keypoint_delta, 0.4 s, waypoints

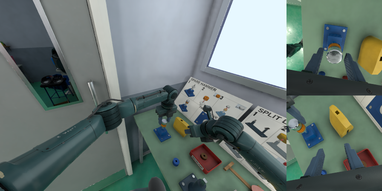R 249 422 307, -5 83 55, 99 -1 11, 46. L 130 458 404, 0 100 1, 94 0 34, 47. Base. Camera 590, 0 55 83, 100 0 0

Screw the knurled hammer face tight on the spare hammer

R500500500 L500500501461499538541499458 B500500500
